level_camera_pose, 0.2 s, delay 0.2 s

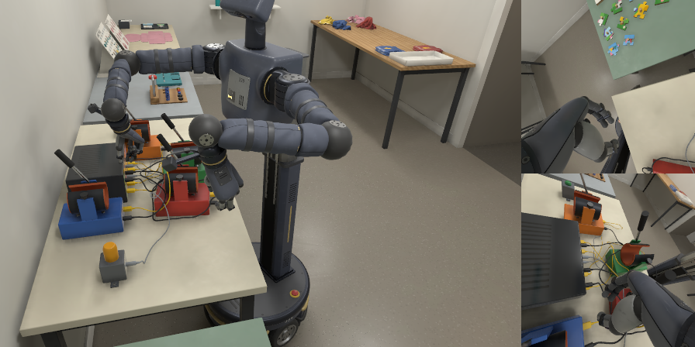R -458 700 1221, -20 96 -19, 39 26 88, 26, tips 15 26 124, 24 67 125, 6 68 125, -10 40 66, -21 39 59. L -94 579 833, -19 74 64, -58 -61 54, 29, tips 15 -25 124, 23 -68 126, 6 -69 125, -10 -40 66, -22 -39 59. Base. Camera 1711, 2 52 85, 100 -4 0
R386675555480596481539526588026t500500500i500500500m500500500r500500500l500500500 L476645458481574564442439554029t500500500i500500500m500500500r500500500l500500500 B500500500

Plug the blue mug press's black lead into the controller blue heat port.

R385675556480596481540526588026 L476645459481574564442439554029t499501500i500499500l501500499 B500500366
